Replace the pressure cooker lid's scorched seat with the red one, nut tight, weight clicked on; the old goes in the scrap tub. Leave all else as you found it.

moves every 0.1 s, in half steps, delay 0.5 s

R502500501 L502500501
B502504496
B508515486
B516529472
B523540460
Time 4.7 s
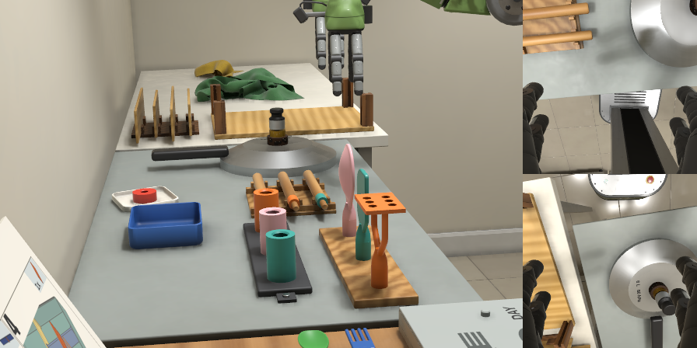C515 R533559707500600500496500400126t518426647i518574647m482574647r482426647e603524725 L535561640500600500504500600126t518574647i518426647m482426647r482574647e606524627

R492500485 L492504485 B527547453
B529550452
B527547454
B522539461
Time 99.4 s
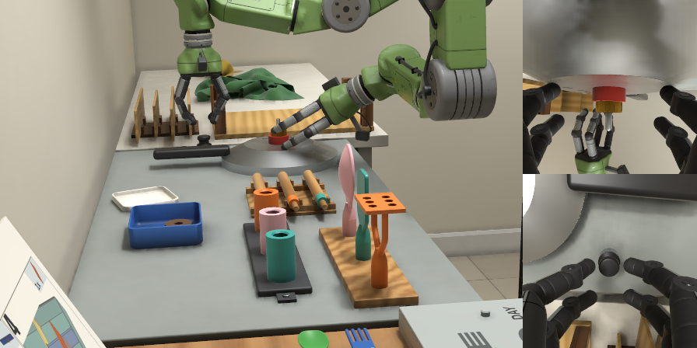C515 R465589705500600500401500483026t518479647i518521646m482521646r482478646e541533701 L512591679419551530465500406098t519557647i518443647m482443647r482557647e573556584

Rt500505500i500496500m500495500r500504500 Li500499500
Rt500505500i500496500m500495500r500504500
Rt500505500i500496500m500495500r500504500
R500502502t500505500i500496500m500495500r500504500
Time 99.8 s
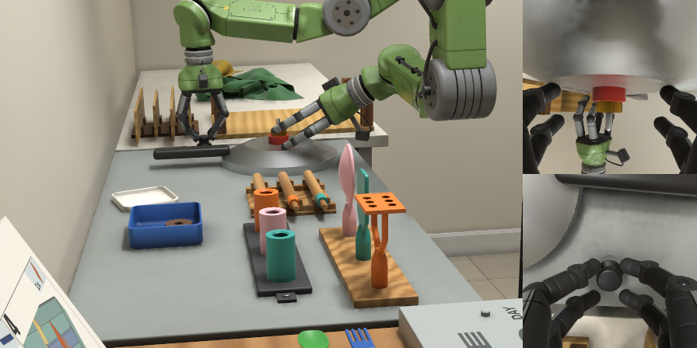C515 R465598705500600499401500483015t518486647i518517646m482516647r482483646e541535701 L512591679419551530465500406098t519557647i518443647m482443647r482557647e573556584

Rt500504500i500496500m500495500r500504500
Ri500496500r500504500
Ri500495500m500496499r500504500 Lt504496501
Ri500495500m500496499r500504500 Li500500501
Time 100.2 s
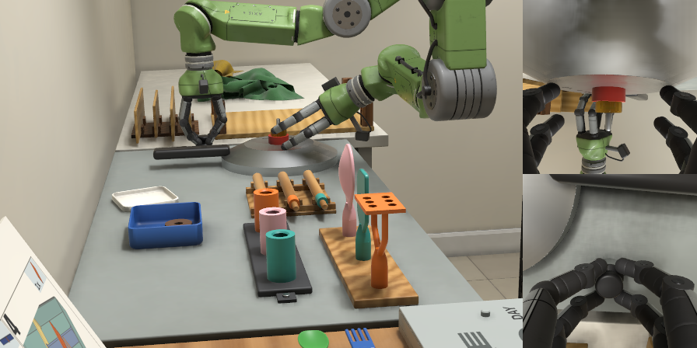C515 R465599705500600499401500483004t518492647i518512646m482510647r482487646e542535701 L512591679419551530465500406098t519557646i518443646m482443647r482557647e573556584

Ri500499500m500497499r500501500
Rt499507497i500493497m500491496r500507497
Rt499511495i500487494m500485493r500513494
R500502502t499513493i500484492m500482491r500515492
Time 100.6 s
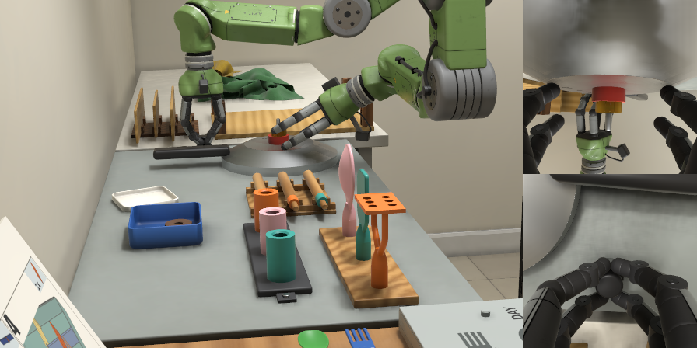C515 R465599705500600499401500483000t519494648i518509647m482508648r482491647e542535701 L512591679419551530465500406098t519557646i518443646m482443647r482557647e573556584

R500484502r500513494
R500462500
R500446500i500487493
R506442497502498500500
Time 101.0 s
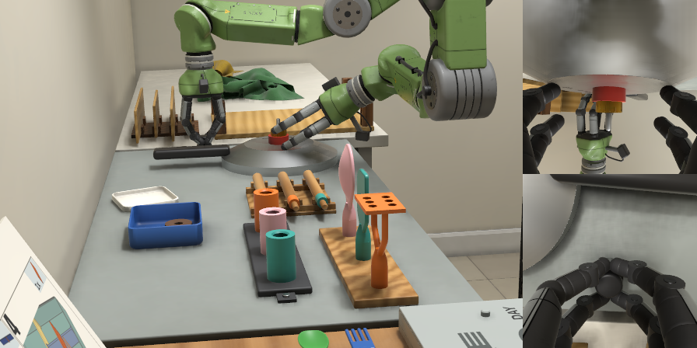C515 R465598705500600500401500483000t519494648i518506646m482507647r482494646e542535701 L512591679419551530465500406098t519557647i518443646m482443647r482557647e573556584

R528448483500490500500
R553458469500478498500 Lt503496501
R572464459500470498500 Li500499501
R581466454500468498500
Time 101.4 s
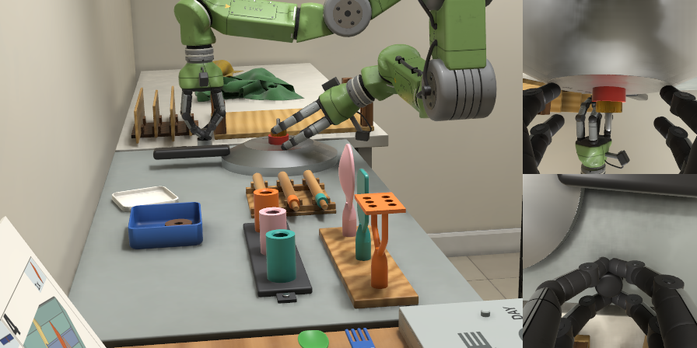C515 R465592705500600499401500483000t519494647i518505646m482507647r482495645e542534701 L512591679419551530465500406098t519557647i518443647m482443647r482557647e573556584

R583468450500468498500
R583472450500466498500e574496485 Le502500496
R583476450500466498500e578482488 Lt504496500e502502498
R583480452500468498500e577474492 Le502502502
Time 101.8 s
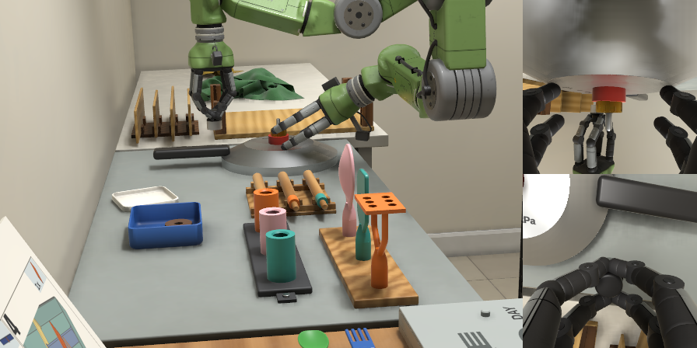C515 R475582699499600500405499470000t519494647i518505646m482507647r482496645e550537698 L512591679419551530465500406098t518557647i518443647m482443647r482557647e573556584

R570486461500474498500e561482494 Li500499500
R551494471498480498500e544490498 Le500498500
R528500485498488498500 Lt504497500
hold
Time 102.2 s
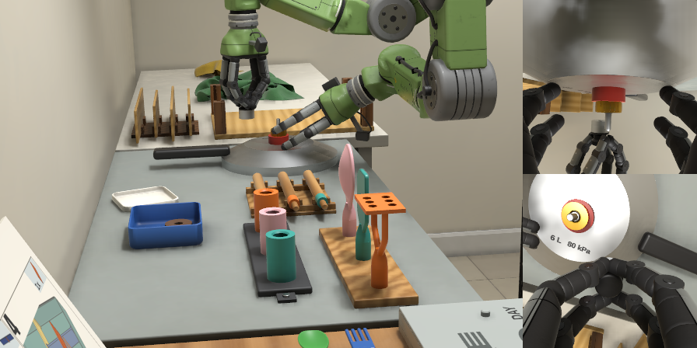C515 R493576688499600500414499448000t519494647i518505646m482507647r482496645e566537695 L512591679419551530465501406098t518557647i518443647m482443647r482557647e573556584

hold
hold
R498500500500500498500
R498502500
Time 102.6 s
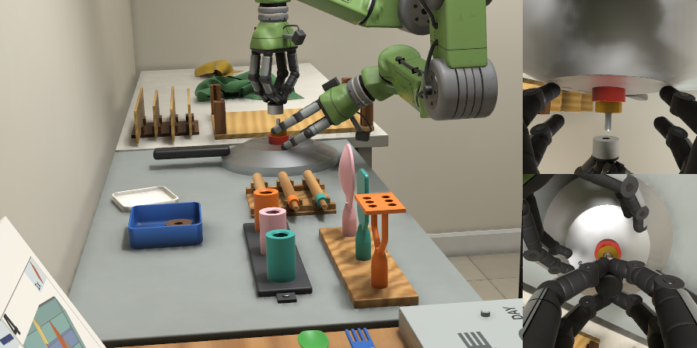C515 R505574682499600500423499436000t519494647i518505646m482507647r482496645e577534694 L512591679419550530465501406098t518557647i518443647m482443647r482557647e573556584

R498510502
R496522502
R496526502 Lt504496501
R498526502
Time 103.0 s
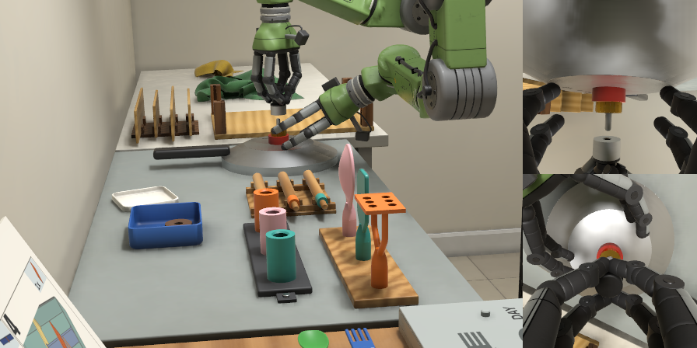C515 R505574681500600500423500436000t519494647i518505646m482507647r482496645e577534694 L512591679419551530465501406098t518557646i518443647m482443647r482557647e573556584

R498526502
R498528502
R500528502
R500532502 Lt505496501
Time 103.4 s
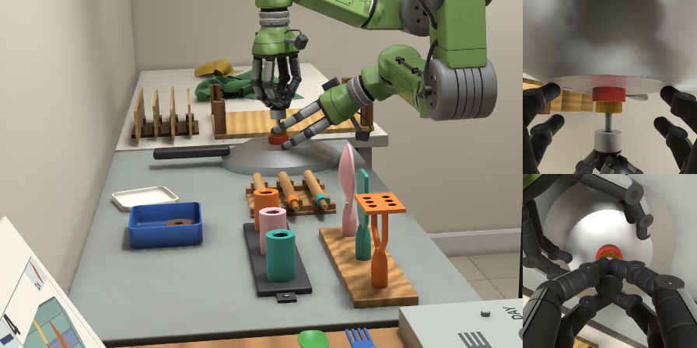C515 R504577681500600500423500436000t519494647i518505646m482507647r482496645e577536694 L512591679419551530465501406098t518557646i518443647m482443647r482557647e573556584

R500532502t499513494
R500532504i500488495r500512495
hold
hold
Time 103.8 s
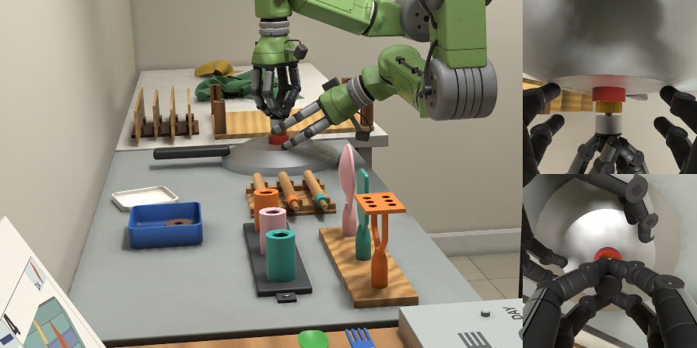C515 R504581681499600500423500436000t520494647i518505645m482506647r482495645e577538694 L512591679419550530465501406098t518557647i518443647m482443647r482557647e573556584

R500522504 Lt504496500
R500512504
R500502504 Li500498500
R500496504
R500494502
Lt504497500
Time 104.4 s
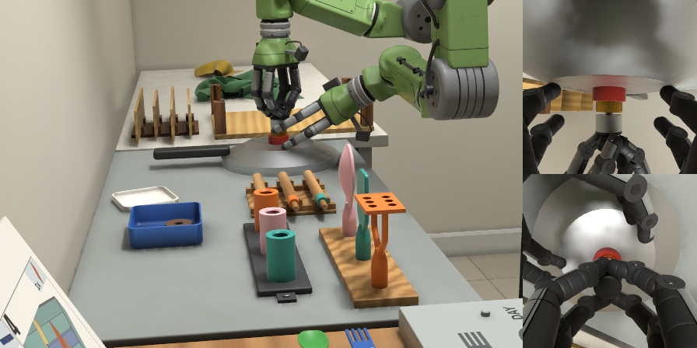C515 R504581681499600500423499436000t520494647i518504644m482506647r482495644e577539694 L512591679419550530465500406098t518557647i518443647m482443647r482557647e573556584

hold
hold
R498500502
R500504502
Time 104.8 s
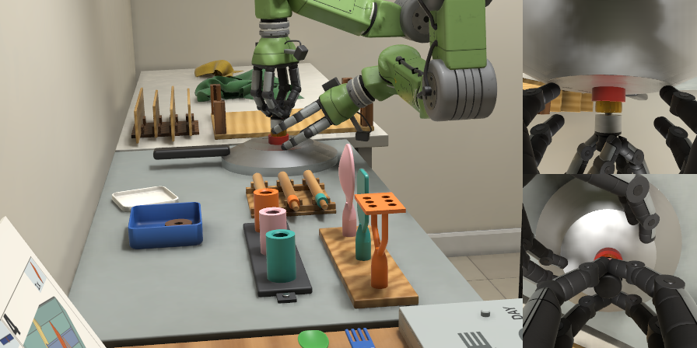C515 R504581681500600500423500436000t520494647i518505645m482506647r482495645e577538694 L512591679419550530465500406098t518557647i518443646m482443647r482557647e573556584

R500506502t499505497i500494497m500491495r500505497
Rt499493499i500506500m500505498r500493500
Rt499485500i500514501m500514500r500485501
Rt500485500i500514501m500515500
Rr500489501
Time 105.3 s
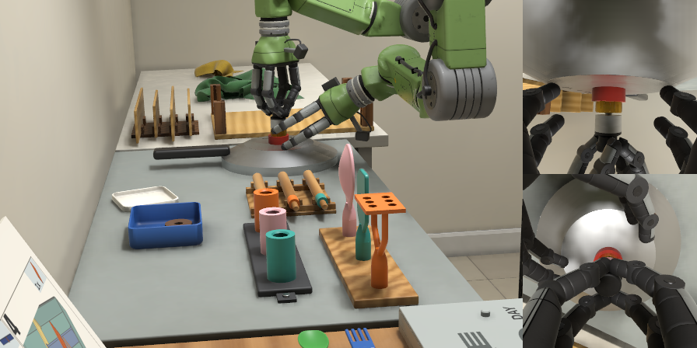C515 R504580681500600500423500436000t519495647i518506645m482506647r482495645e577538694 L512591679419551530465500406098t518557646i518443646m482443647r482557647e573556584

hold
Rr500498500 Li500499501
R498498502
R498478502
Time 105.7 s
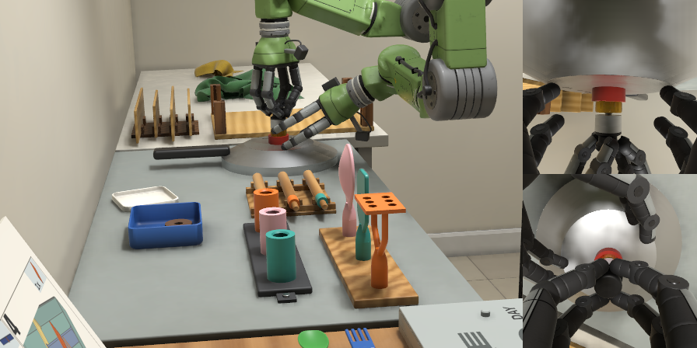C515 R504581681500600500423500436012t518485646i518514646m482513646r482486646e577538694 L512591679419550530465500406098t518557646i518443646m482443647r482557647e573556584

R499458508t500497500i500504500m500504500r500497500 L501528492
R501452532500494500500t500491500i500510500m500509500r500491500 L501512494
R502456560500486500500t500486500i500515500m500514500r500486500e509458513 L501494494t504497501e500502500
R504464583500482500500t500487500i500514500m500514500r500486500e510456517 L507474495e498500498
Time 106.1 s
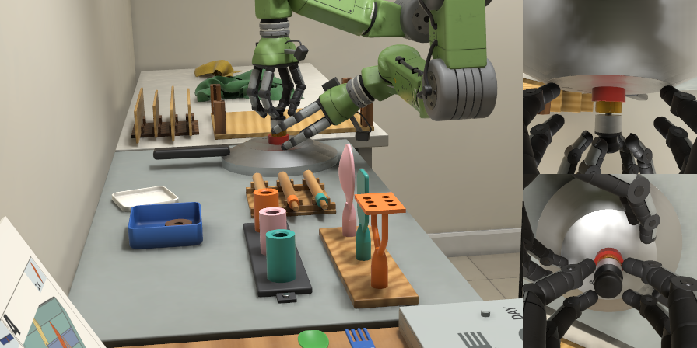C515 R504581681500600500423500436026t519479646i518521646m482521646r482479646e577538694 L512591679419550530465500406098t518557646i518443647m482443647r482557647e573556584

R507470593500480500500 L517458494i500501500e497496494
R509474595500478498500t500496500 L538452486t498502500e489494487
R507478593502478498500 L556456479t496503500e482492480
R506486579502482500500 L565458476t497503499i500501499e474492481
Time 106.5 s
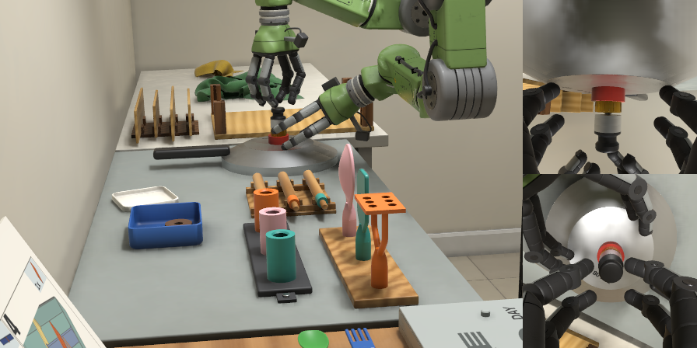C515 R504573685500600500425500434037t519473646i518526646m482526646r482474646e578532696 L512591678420552530465500406098t520555647i518441647m482443647r482557647e573556584

R504494559502488500500 L565460474e471494487
R503500530502494500500 L558468480e472496495
L546476484e478498502
L527486491500498500500e488498503
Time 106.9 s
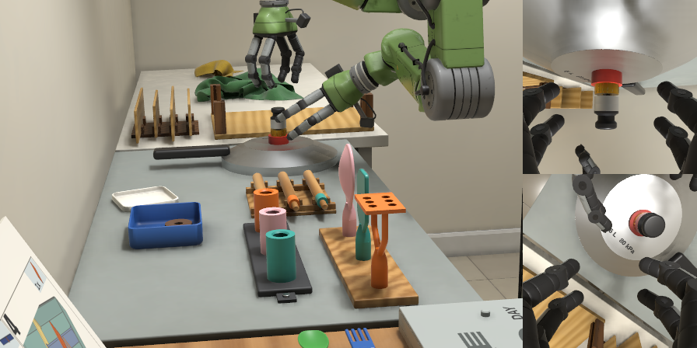C515 R505566705500600499436500423059t519463646i518537646m482538646r482463646e578525700 L517583676420553529466500406097t521555647i518442647m482443647r482557647e571556581

hold
hold
R500500500
hold
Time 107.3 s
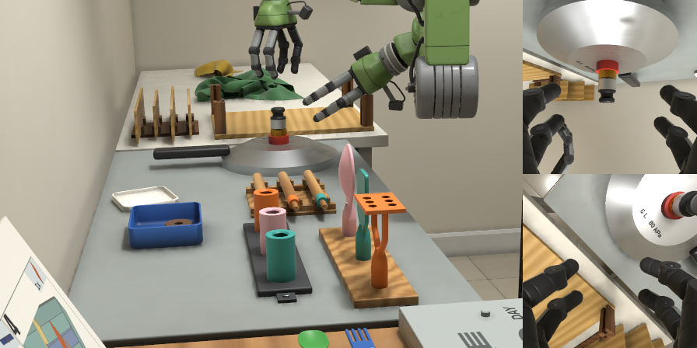C515 R506565715500600500442500418060t519462646i518538646m482538646r482462646e578524701 L529575671420553529466500406098t519557646i518443646m482443647r482557647e566554579

hold
hold
R504498498
R504496496
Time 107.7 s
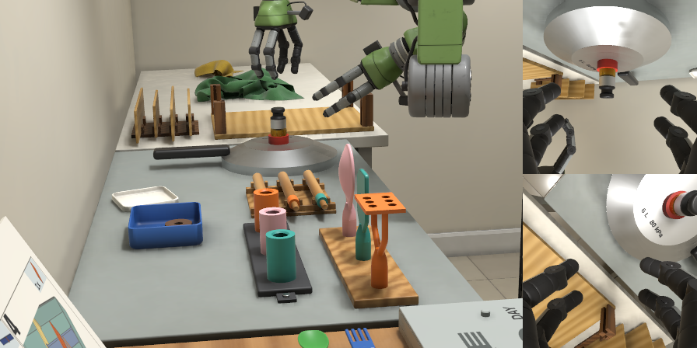C515 R506565715500600500442500419060t519462646i518538646m482538646r482462646e578524701 L532574671420553529466500406098t519557646i518443646m482443647r482557647e565554579

hold
hold
R502500498
hold
hold
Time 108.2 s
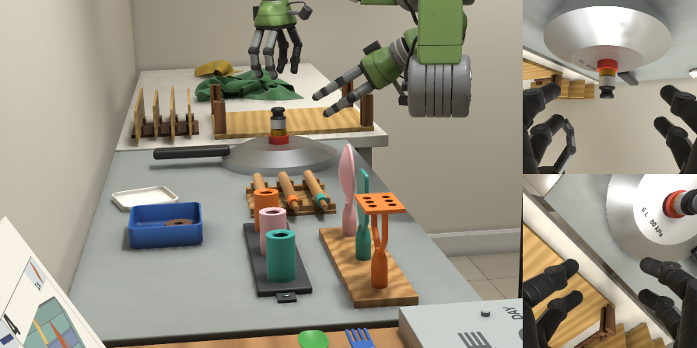C515 R506565715500600500442500419060t519462646i518538646m482538646r482462646e578523701 L531574671420553528466500406098t519557646i518443646m482443647r482557647e565554579

hold
hold
hold
hold
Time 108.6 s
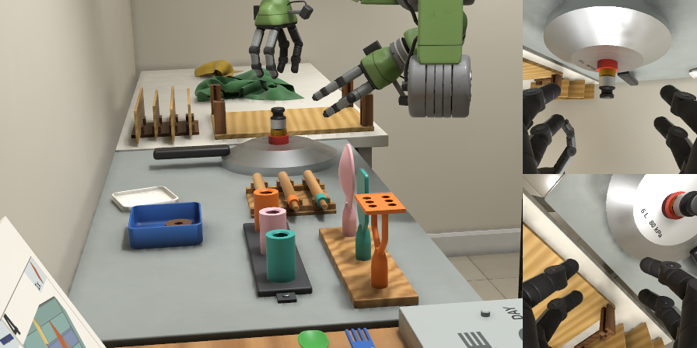C515 R506565715500600500442500419060t519462646i518538646m482538646r482462646e579523701 L531574671420553528466500406098t519557646i518443646m482443647r482557647e565554579

hold
hold
hold
hold
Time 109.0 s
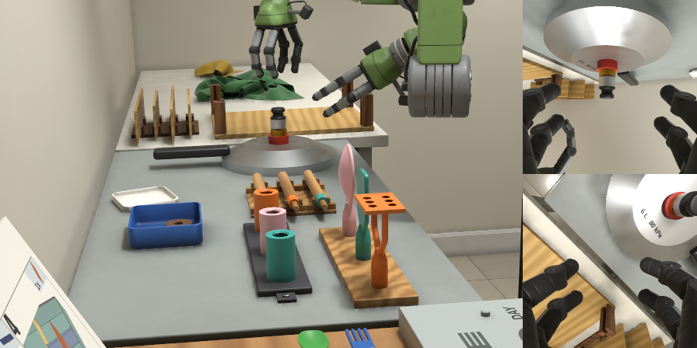C515 R506565715500600500442500419060t519462646i518538646m482538646r482462646e579523701 L531574671420553528466500406098t519557646i518443646m482443647r482557647e565554579

done
